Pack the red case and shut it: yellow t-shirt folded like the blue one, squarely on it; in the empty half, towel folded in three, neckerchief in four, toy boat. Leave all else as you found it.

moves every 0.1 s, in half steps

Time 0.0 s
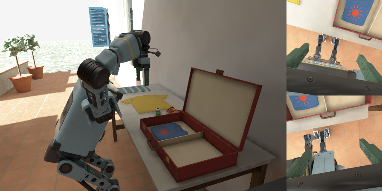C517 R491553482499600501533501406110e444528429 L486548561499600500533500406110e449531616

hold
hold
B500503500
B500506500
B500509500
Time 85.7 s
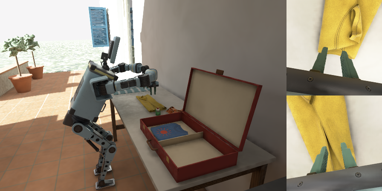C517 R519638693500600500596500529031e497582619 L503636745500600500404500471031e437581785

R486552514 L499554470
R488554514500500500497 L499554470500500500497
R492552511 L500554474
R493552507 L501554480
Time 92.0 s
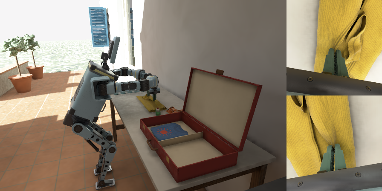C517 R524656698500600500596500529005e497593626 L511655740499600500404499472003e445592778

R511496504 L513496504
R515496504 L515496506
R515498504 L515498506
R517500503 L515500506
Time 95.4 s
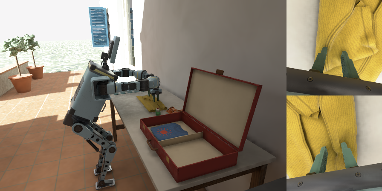C517 R527657699500600500596500528032e496594629 L517657742500600500404500473032e448593773

R492464487500512502500 L507464491500512500500
R490464485500514502500 L509462492500514500500
R490466485500514500500 L509462492500514500500
R488466486500514500500 L507462491500514500500
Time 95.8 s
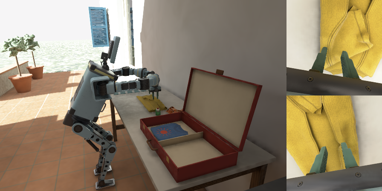C517 R525650697500600500598500518032e497591625 L519649740500600500402500482032e449590772

R486470486502516500500 L506464489500514500500
R482472487502518500500e504480475 L506468489500516500500
R479476485502518500500e503478471 L506474487500516500500e506484487
R475480486504518499500 L504478485500518500500e506478487
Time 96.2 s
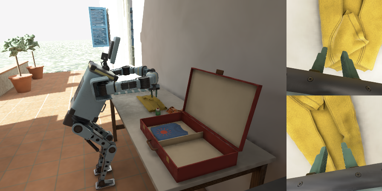C517 R521644693500600501600500506032e498587619 L520642738500600500400500493032e450587769

R475480486506518499500 L503478483500520500500e506484487
R473486484504520499500 L501486482500520502500e506496487
R473484484504520499500 L503484481500520500500e504496489
R471484484506520499500 L503482481500520500500e502492489
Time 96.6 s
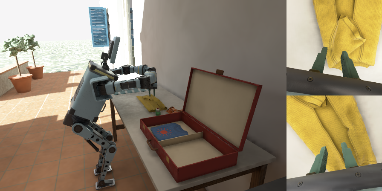C517 R516640690502600505600498491032e498584612 L521638734499600500400499508032e451584767

R471484482506522499500 L501482482500522500500e506488487
R471484482504522499500 L501484480500522500500
R471482482504522499500 L503482479500522500500
R469484483506522501500 L503484479500524500500
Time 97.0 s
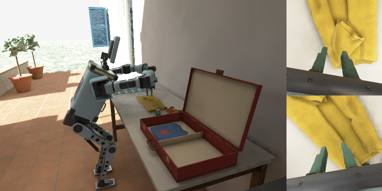C517 R509636686504600508597498475032e498582605 L521634730499600500403499524032e453582764

R469482483506522499500 L503482479500524500500
R469482481506522499500 L501482480500522500500
R469482481506522499500 L501482480500522500500
R469482481504524499500 L503482479500524500500
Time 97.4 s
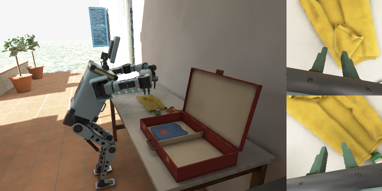C517 R503632682507599511591499459032e497580599 L522630726499600500409500541032e454581761

R469482483504524499500 L502482477500524500500
R469482485506522499500e494484475 L502482477500524500500
R471484484506522499500e493480479 L502484477500524500500
R473488486504522499500 L502488473500524500500
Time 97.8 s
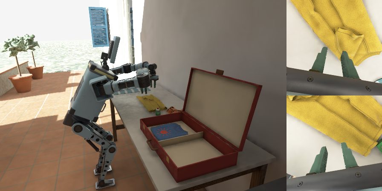C517 R496629678510599513583499444032e496576594 L522626721499600500418500557032e455579757

R476490492504522499500 L501492471500522500500
R479492495504524499500 L501494469500522500500
R481496497502524500500 L501498467500522500500
R484498499502522498500 L501502465500522500500e508494474
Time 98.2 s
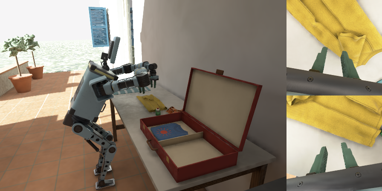C517 R492627677513598514572500430032e495574593 L522625714499600500428500570032e457579752

R484498501502520498500 L500504464500522500500
R484500501502520498500 L501502465500522500500
R486500502502520498500 L501502465500520500500
R486500502502520498500 L501502465500520500500
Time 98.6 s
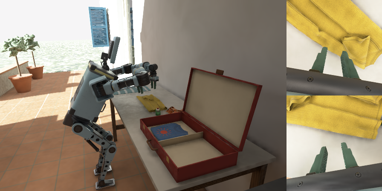C517 R488627677517598512560500420032e495573595 L523626707499600500440499580032e458579747

R486500502502520498500 L501504465500520498500
R488500500502520498500 L501504469500520498500
R488500500502518498500 L499502470500518500500
R488500502502516498500 L500502472500518500500
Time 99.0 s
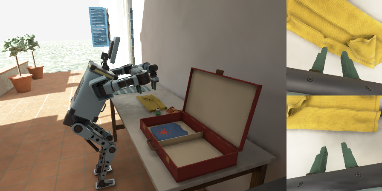C517 R486627677521597511548499412032e495571597 L523626700500600500453500588032e459579742

R488500502502516498500e498486511 L500502472500516500500
R490500502502516500500 L500504474500516500500
R490500502502516500500 L500502474500516500500
R490500500502514498500 L502502475500514500500
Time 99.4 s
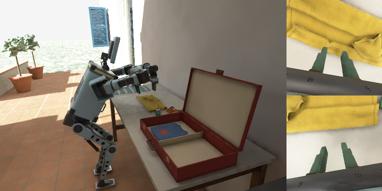C517 R483627677523597509537500407032e495569599 L523627694500600500464500593032e460580738

R490500500502512498500 L500502478500512500500
R490500502500512500500 L501502480500512500500
R494500501500508500500 L500502488
hold
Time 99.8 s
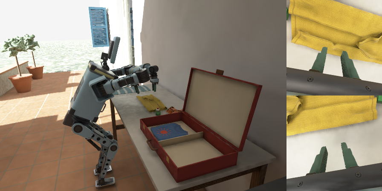C517 R481627677524597508529500404032e495568601 L523627690499600500471500596032e460581734

L500500500500500500500
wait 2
B501496500
B504490500
R502500498 B507483500
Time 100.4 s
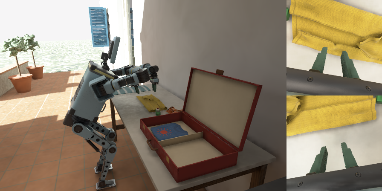C517 R482627676525597508529500404032e496568599 L523627689500600500471500596032e462581732

B510477500
B512471500
B513468500
B514466500
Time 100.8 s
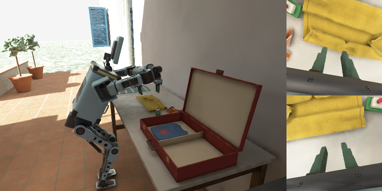C517 R491627666524597508529500404032e504568590 L532627679500600500471500596032e470581723

B514466499
B513467499
B512470500
B510475500
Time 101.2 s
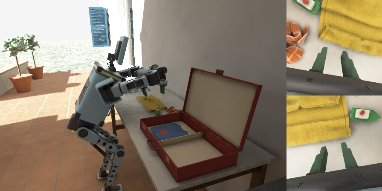C517 R500627654524597508529500404032e513568578 L542627667499600500472500596032e479581711

B508480500
B505487500
B503494500
hold
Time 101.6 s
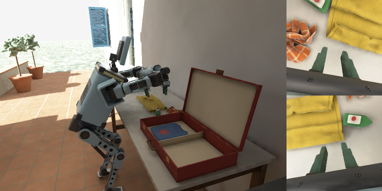C517 R505627648524597508529501404032e518568572 L546627661499600500472500596032e484581705

hold
hold
hold
R502516498 L502516498
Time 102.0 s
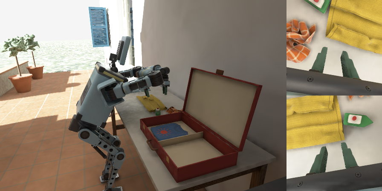C517 R504627649524597508529500404032e518568573 L546627662499600500472500596032e483581706

R502530498 L502530498
R504540497 L502540498
R504542497 L502542498
R504546497 L504546497
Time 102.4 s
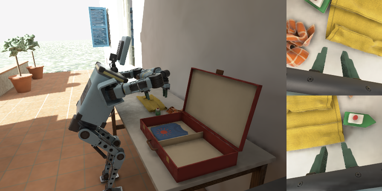C517 R505635649525597508529500404032e519573573 L546635661499600500471500596032e484585706

R504550497 L504550497
R504552497 L502552498
R503552495e504522501 L504552497500500498500
R504552497 L504552497
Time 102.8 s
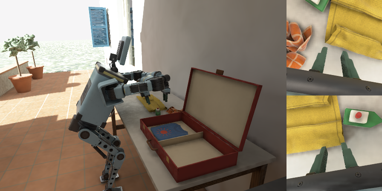C517 R506646648524597508529500404032e520579573 L547646661500600500471500596032e484591705

R504550497 L502552498
R502548498 L502548500e499518496
R502544498 L500544500
R500538500 L500538498
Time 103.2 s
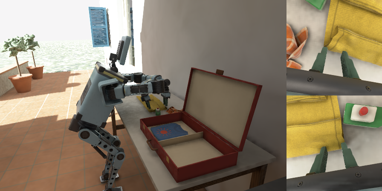C517 R507656647524597508529500404032e521585574 L547656661500600500471500596032e484596705

R498534500 L500536498
R500520500 L502520500
R500508500 L500508500
hold
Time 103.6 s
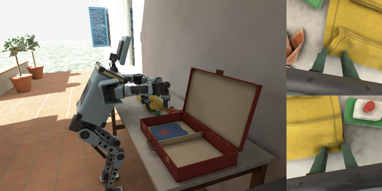C517 R506661648524597508529501404032e521588574 L547661660500600500471500596032e484599704

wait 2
R500502500 L500502500
R500504500 L500504500
R502506500 L500508500
R502506502 L500508500
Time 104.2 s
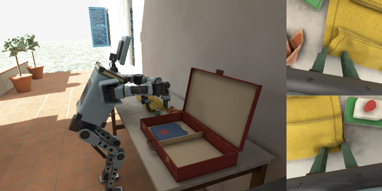C517 R507661648524597508529500404032e521589574 L547662660500600500471500596032e484599704

R502506500 L500508500
R502504500
R502504500 L500504500
R502506502 L500506500
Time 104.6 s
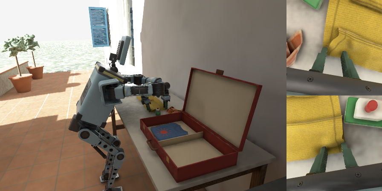C517 R507662648524597508529501404032e521589574 L547663660500600500471500596032e484600704

R502506502
R502506500
L500506500
L500508500
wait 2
R500506500500500500494 L500508500500500500494
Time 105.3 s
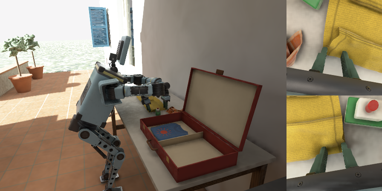C517 R507663648525597508529500404032e521590574 L547663660500600500471500596032e484600704

R500506502 L500508502
R501506504500500500494 L499506504500500502490
R501508504 L499508504
R499506504500500500495 L501508504500500500494
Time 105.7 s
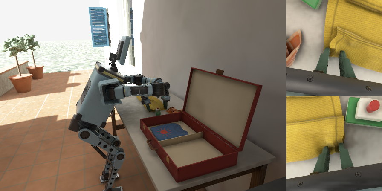C517 R507663648525597508529500404018e521590575 L547663661500600500471500596018e484600704

R499506504 L499506506
R499506506500500502495 L499508506500500500495
L499508506
R499508504500500500496 L499508506500500500496
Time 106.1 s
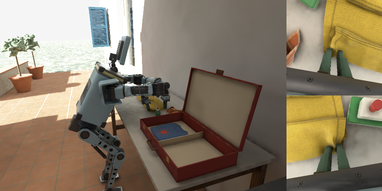C517 R507663649525597508529500404009e521590576 L547663662500600500471500596010e484600705

R499508504 L499508506
R499506504500500502497 L499506506500500500497
R499506506500500502500 L499508508
R499508506
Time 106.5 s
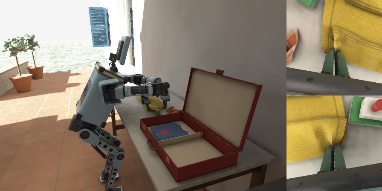C517 R507663650525597507529500404004e521590577 L546663662501600500472500596006e484600707

R497508505 L499508506
R497506505 L499508508
R499508504
hold
